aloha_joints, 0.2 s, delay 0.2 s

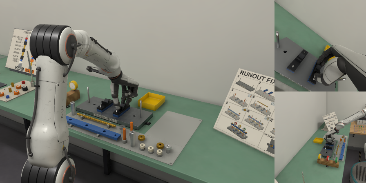R joints -15 12 108 -28 31 23, 661 149 47, -2 1 -100, 100 -1 -2, 40, tips 21 36 176, 34 97 178, 8 98 178, -14 57 89, -31 56 81. Torso joints 373. Base. Camera -307 -487 651, 79 45 -42, 49 -87 0
[-0.262, 0.206, 1.883, -0.486, 0.535, 0.403, 0.30, 0.021, 0.036, 0.176, 0.034, 0.097, 0.178, 0.008, 0.098, 0.178, -0.014, 0.057, 0.089, -0.031, 0.056, 0.081, 0.373, 0.000, 0.000, 0.000]

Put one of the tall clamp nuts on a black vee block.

[-0.202, 0.094, 1.926, -0.213, 0.560, -0.029, 0.19, 0.022, 0.039, 0.176, 0.033, 0.094, 0.178, 0.008, 0.094, 0.178, -0.014, 0.057, 0.094, -0.030, 0.055, 0.084, 0.373, 0.000, 0.000, 0.000]
